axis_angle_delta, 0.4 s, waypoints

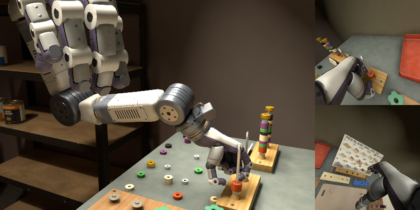R 633 53 355, 0 0 -100, 100 0 0, 96, tips 15 -12 123, 21 106 124, 4 106 125, -13 107 122, -28 104 102. L 553 458 46, 30 -12 -95, -36 -93 0, 18, tips 17 -24 106, 17 -70 107, 6 -43 74, -10 -40 65, -22 -40 58. Camera 870 -72 387, -70 67 -25, 69 72 0

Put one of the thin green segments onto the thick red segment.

right position: 0.0 0.0 0.0
left position: -13.7 6.1 -1.6; rotation: 0.38 0.93 -0.03 18.7; gripper: 1.9; thumb: -0.1 0.0 0.0; index: 0.0 0.0 0.0; middle: 0.0 0.0 0.0; ring: 0.0 0.0 0.1; little: 0.1 0.1 0.1
